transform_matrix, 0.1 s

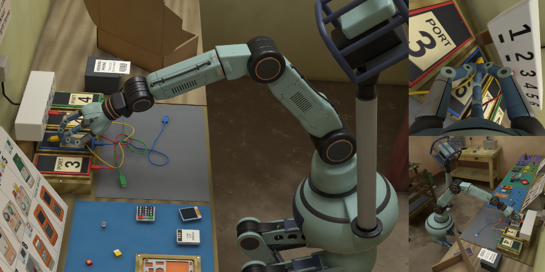R 773 73 83, 80 2 -59, 32 -86 40, 2, tips 0 -9 146, 7 4 145, -8 6 147. Base. Camera 556 1529 1227, -9 -79 -61, -99 5 9
matrix: 0.503 0.319 0.804 0.773 0.508 -0.861 0.024 0.073 0.699 0.396 -0.595 0.083; gripper: 0.002; thumb: 0.000 -0.009 0.146; index: 0.007 0.004 0.145; middle: -0.008 0.006 0.147
base: 0.000 0.000 0.000

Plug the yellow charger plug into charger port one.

matrix: 0.495 0.304 0.814 0.769 0.505 -0.863 0.015 0.076 0.707 0.404 -0.581 0.091; gripper: 0.000; thumb: 0.000 -0.006 0.145; index: 0.005 0.003 0.144; middle: -0.004 0.002 0.144
